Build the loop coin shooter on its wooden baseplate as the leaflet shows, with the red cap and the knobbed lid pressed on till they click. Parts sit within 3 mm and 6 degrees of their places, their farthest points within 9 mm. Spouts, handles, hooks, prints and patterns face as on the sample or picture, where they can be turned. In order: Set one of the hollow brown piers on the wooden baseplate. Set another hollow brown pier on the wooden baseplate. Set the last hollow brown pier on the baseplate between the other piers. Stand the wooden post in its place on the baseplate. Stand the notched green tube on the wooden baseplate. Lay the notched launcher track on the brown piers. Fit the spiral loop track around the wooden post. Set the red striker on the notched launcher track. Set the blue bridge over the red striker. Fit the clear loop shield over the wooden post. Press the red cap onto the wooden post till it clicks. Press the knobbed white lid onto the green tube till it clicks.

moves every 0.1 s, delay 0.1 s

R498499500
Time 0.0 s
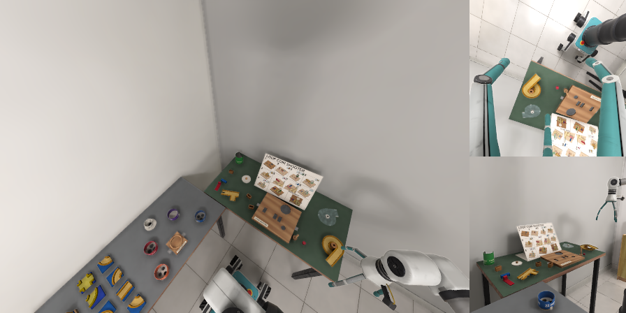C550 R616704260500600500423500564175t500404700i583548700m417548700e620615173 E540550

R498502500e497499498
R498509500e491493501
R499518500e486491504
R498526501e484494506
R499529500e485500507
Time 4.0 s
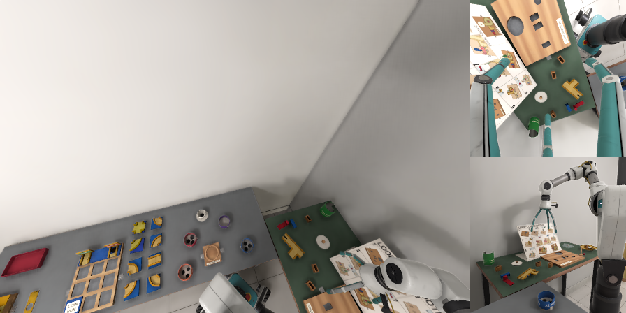C550 R612704255500600500423500564175t500404700i583548700m417548700e604595174 E540550

hold
Rt500504500i496498500m504498500
Rt500505500i494497501m506497501
Rt500521506i481489506m519489506
Rt500521505i481489505m519489505
Rt500521504i481489504m519489504
Rt500522503i481489503m519489503
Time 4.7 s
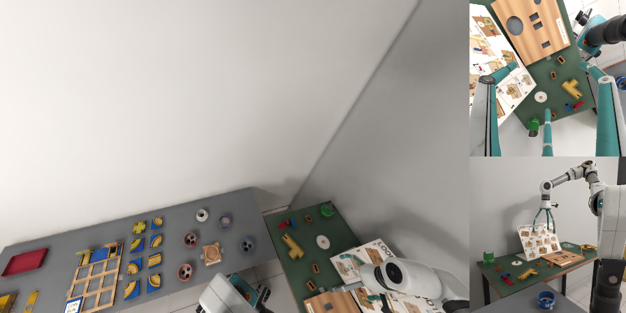C550 R612704255500600500423500564129t500429705i561535705m439535705e604595174 E540550

Rt500522502i481489502m519489502
Rt500522501i481489501m519489501
Rt500515499i486492499m514492499
Rt500511498i490494498m510494498
Rt500508498i493496498m508496498
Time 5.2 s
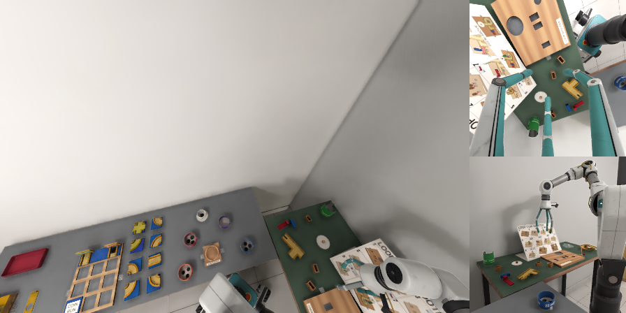C550 R612704255500600500423500564072t500458706i536521706m464521706e604595174 E540550

Rt500508498i493496498m507496498
Rt500508497i493496497m507496497
Rt500507497i494496497m506496497
Rt500507497i495497497m505497497
R497498500t500506497i495497497m505497497
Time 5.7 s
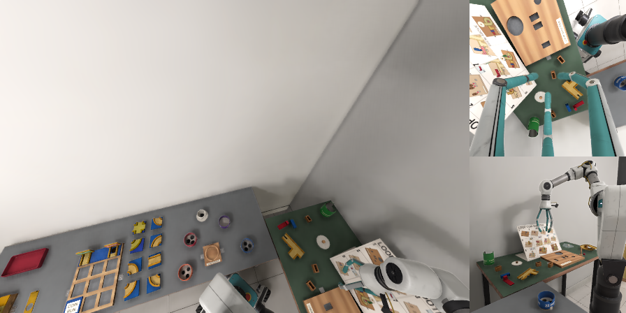C550 R612704255500600500423500564046t500471702i525515702m475515702e604595174 E540550

hold
R497498500
hold
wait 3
R499498498
R501498495500501500500
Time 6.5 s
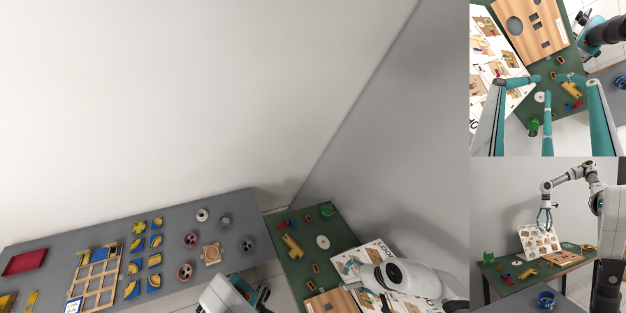C550 R611704255500600500423500564036t500476699i521512699m479512699e604595174 E540550

R503497491501502500500
R505497487
R506497484501502500500
R506498481501502500500
R506499480502503500500
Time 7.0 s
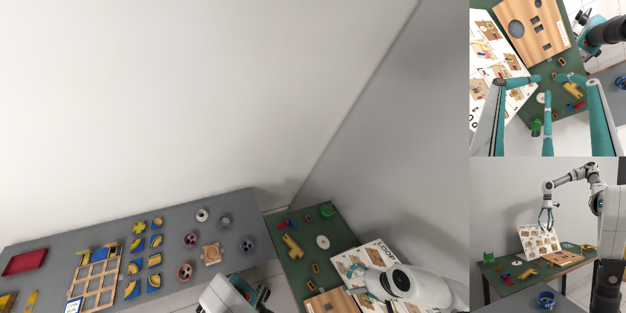C550 R614703250499600501425499566036t500476699i521512699m479512699e603598166 E540550

R506500478502503501500
R505502477503502501500e498525465
R503504476503502502500e499530464
R501507477503501502500e499534464
R498509479503500503500e500536467
